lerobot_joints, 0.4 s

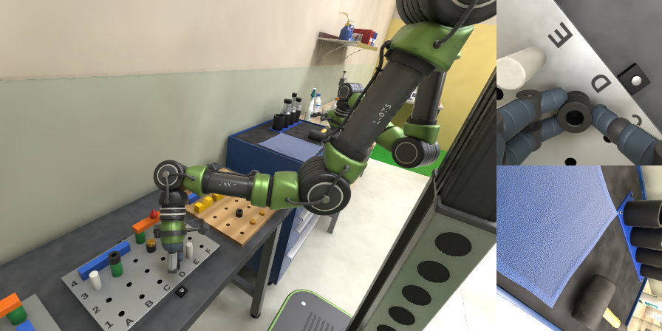R joints 31 -20 136 0 -108 -1, 382 -395 1094, 65 -37 -67, 58 -33 74, 126, tips 0 -75 146, 12 74 147, -12 74 147. L joints 25 9 79 -36 -100 -73, 430 450 902, 2 -2 -100, -70 71 -3, 16, tips 0 16 145, 12 -18 146, -12 -17 146. Torso joints 802. Base. Camera 80 728 1439, 45 -76 -47, -82 -56 11
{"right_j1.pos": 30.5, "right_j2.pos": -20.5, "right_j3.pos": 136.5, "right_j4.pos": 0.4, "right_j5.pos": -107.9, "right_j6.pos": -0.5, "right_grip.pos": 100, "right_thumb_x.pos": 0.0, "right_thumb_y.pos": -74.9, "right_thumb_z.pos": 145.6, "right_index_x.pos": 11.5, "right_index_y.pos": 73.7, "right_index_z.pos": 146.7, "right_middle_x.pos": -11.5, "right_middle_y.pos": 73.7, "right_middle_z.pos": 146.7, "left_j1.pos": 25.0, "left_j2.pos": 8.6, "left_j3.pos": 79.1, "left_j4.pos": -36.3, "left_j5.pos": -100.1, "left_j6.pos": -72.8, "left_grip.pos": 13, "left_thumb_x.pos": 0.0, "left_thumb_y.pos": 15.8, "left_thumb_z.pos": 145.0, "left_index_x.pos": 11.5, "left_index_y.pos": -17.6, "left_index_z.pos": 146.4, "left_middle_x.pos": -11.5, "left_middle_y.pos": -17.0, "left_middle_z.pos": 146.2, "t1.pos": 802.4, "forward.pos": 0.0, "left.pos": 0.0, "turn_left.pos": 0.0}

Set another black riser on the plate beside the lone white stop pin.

{"right_j1.pos": 30.5, "right_j2.pos": -20.4, "right_j3.pos": 136.5, "right_j4.pos": 0.4, "right_j5.pos": -107.9, "right_j6.pos": -0.5, "right_grip.pos": 100, "right_thumb_x.pos": 0.0, "right_thumb_y.pos": -74.8, "right_thumb_z.pos": 145.6, "right_index_x.pos": 11.5, "right_index_y.pos": 73.6, "right_index_z.pos": 146.8, "right_middle_x.pos": -11.5, "right_middle_y.pos": 73.6, "right_middle_z.pos": 146.8, "left_j1.pos": 25.0, "left_j2.pos": 8.8, "left_j3.pos": 77.9, "left_j4.pos": -36.2, "left_j5.pos": -99.2, "left_j6.pos": -72.1, "left_grip.pos": 10, "left_thumb_x.pos": 0.0, "left_thumb_y.pos": 15.5, "left_thumb_z.pos": 144.6, "left_index_x.pos": 11.5, "left_index_y.pos": -16.9, "left_index_z.pos": 145.6, "left_middle_x.pos": -11.5, "left_middle_y.pos": -16.4, "left_middle_z.pos": 145.6, "t1.pos": 802.4, "forward.pos": 0.2, "left.pos": 0.0, "turn_left.pos": 0.0}
